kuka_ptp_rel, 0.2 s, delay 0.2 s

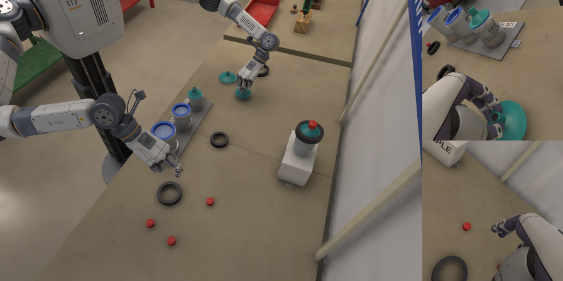R joints 68 43 -69 92 56 -64 31, 650 -189 1092, 0 0 -100, 96 29 0, 96, tips 15 -10 124, 24 104 125, 6 105 126, -9 40 66, -21 39 59. L joints 64 51 -82 53 121 -82 -110, 541 393 952, 0 0 -100, 22 98 0, 9, tips 15 -35 124, 24 -61 125, 6 -57 125, -10 -40 61, -21 -40 55. Torso joints 849. Base. Camera 1038 -412 1731, -41 47 -78, 76 65 -1

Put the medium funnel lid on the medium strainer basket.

R: PTP_REL {A1 0.01, A2 -0.07, A3 -0.01, A4 -0.13, A5 0.02, A6 0.02, A7 -0.05}
L: PTP_REL {A1 1.08, A2 1.18, A3 0.80, A4 9.54, A5 -1.53, A6 1.81, A7 7.45}
L: GRIP(0.0)
L: SET_little({little_x -0.3, little_y -0.8, little_z -1.1})
